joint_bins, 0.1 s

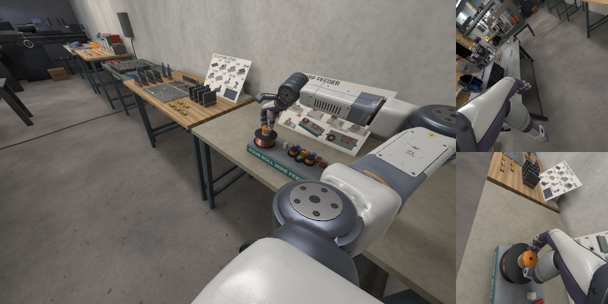R joints 77 120 -75 108 76 -61 36, 319 -666 137, -2 -1 -100, 75 -66 -1, 32, tips 15 21 124, 24 68 125, 6 69 125, -10 43 56, -22 41 51. L joints 154 38 -110 51 108 -100 11, 515 366 574, 0 0 -100, -100 0 0, 96, tips 15 12 123, 21 -106 124, 4 -106 125, -13 -107 122, -28 -104 102. Torso joints 633. Base. Head -55 40. Camera 100 -70 505, 45 -63 -64, -81 -58 0

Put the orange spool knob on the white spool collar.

128 128 127 128 128 129 128 46 128 128 128 128 128 128 128 128 128 128 128 128 128 128 128 128 128 128 128 128 128 128 255 128 128 128 128 128 128 128 128 128 128 128 128 128 128 128 128 128 128 128 128 128
